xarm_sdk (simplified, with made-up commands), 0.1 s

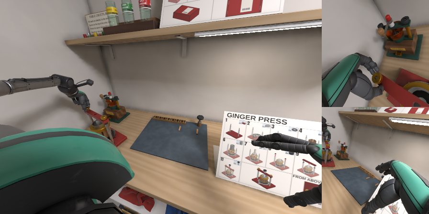R 374 0 272, -4 64 -77, 49 68 54, 96, tips 15 -12 123, 21 106 124, 4 106 125, -13 107 122, -28 104 102. L 160 822 224, -1 0 -100, -35 -94 1, 36, tips 15 -21 124, 24 -72 125, 7 -72 125, -10 -41 66, -22 -39 58. Base. Head 46 26. Camera 97 65 527, 59 64 -48, 71 -70 -5
right.set_servo_cartesian([373.8, 0.3, 271.8, 144.7, -20.1, 157.8])
right.set_gripper_position(850)
right.move_thumb(14.9, -12.0, 123.1)
right.move_index(21.1, 105.7, 124.2)
right.move_middle(4.0, 106.3, 125.3)
right.move_ring(-12.5, 106.7, 121.6)
right.move_little(-28.2, 104.4, 102.2)
left.set_servo_cartesian([160.0, 822.4, 223.7, 179.6, 0.3, -20.5])
left.set_gripper_position(317)
left.move_thumb(15.0, -21.3, 124.1)
left.move_index(23.6, -72.4, 125.0)
left.move_middle(6.7, -71.8, 125.3)
left.move_ring(-10.1, -40.7, 65.9)
left.move_little(-21.6, -39.0, 58.5)
base.move(0.0, 0.0, 0.0)
head.move(45.8, 25.9)

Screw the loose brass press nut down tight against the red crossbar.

right.set_servo_cartesian([374.4, 0.6, 271.7, 144.8, -20.2, 157.8])
left.set_servo_cartesian([160.9, 823.2, 223.4, 180.0, 0.1, -2.0])
left.set_gripper_position(203)
left.move_thumb(15.0, -30.3, 124.1)
left.move_index(23.6, -64.4, 125.0)
left.move_middle(6.7, -61.8, 125.3)
left.move_ring(-10.1, -40.6, 66.2)
left.move_little(-21.3, -38.9, 59.9)
base.move(0.1, 0.1, 0.0)
head.move(45.6, 25.8)
